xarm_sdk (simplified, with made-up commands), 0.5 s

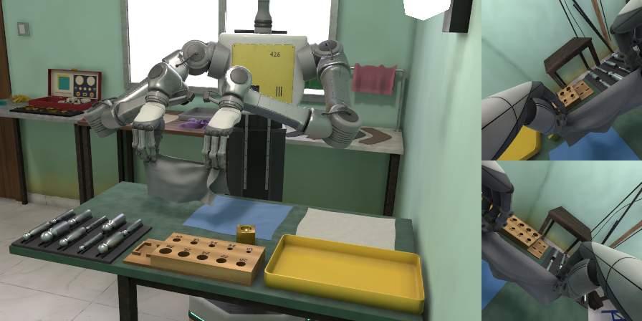R 547 -326 953, 6 -1 -100, 95 -31 6, 0, tips 17 41 134, 25 54 136, 7 57 136, -11 52 131. L 605 -152 954, 6 -3 -100, -95 31 -7, 0, tips 20 -56 130, 25 -69 134, 5 -61 133, -11 -63 132. Base. Camera 1780 -116 1303, -96 3 -28, 2 100 2
right.set_servo_cartesian([547.1, -326.2, 952.9, 176.5, -0.3, 71.9])
right.set_gripper_position(0)
right.move_thumb(17.0, 41.2, 134.5)
right.move_index(25.2, 54.5, 135.6)
right.move_middle(6.6, 57.2, 136.1)
right.move_ring(-11.2, 51.6, 130.9)
left.set_servo_cartesian([604.8, -151.6, 954.1, -176.2, -0.2, -108.3])
left.set_gripper_position(0)
left.move_thumb(19.8, -55.9, 129.5)
left.move_index(25.0, -69.5, 134.5)
left.move_middle(5.4, -60.5, 132.6)
left.move_ring(-11.0, -63.2, 131.6)
base.move(0.0, 0.0, 0.0)

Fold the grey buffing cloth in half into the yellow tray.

right.set_servo_cartesian([547.1, -326.1, 952.6, 176.5, -0.3, 71.9])
right.move_thumb(18.3, 53.7, 130.3)
right.move_index(23.5, 47.6, 132.9)
right.move_middle(5.8, 52.1, 133.3)
right.move_ring(-11.3, 52.4, 130.8)
left.set_servo_cartesian([605.0, -151.4, 953.5, -176.0, 0.2, -108.2])
left.move_thumb(22.7, -82.3, 112.8)
left.move_index(22.3, -48.2, 126.3)
left.move_middle(5.6, -54.3, 129.4)
base.move(-0.1, 0.1, 0.0)
